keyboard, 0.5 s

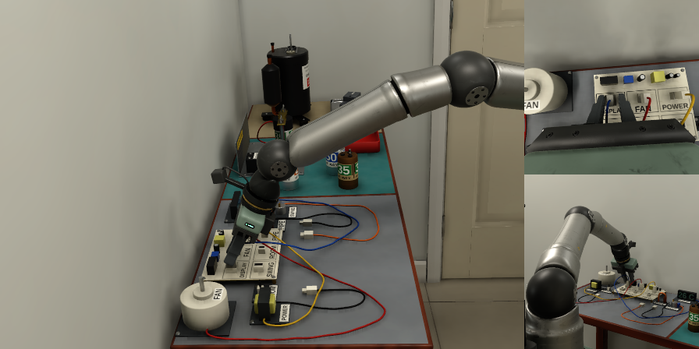R -113 650 1082, -47 88 5, 9 0 100, 25. Camera 700, -3 41 91, 100 8 0

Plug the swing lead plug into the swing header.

> d75 r44 w47 e1 j2 z6
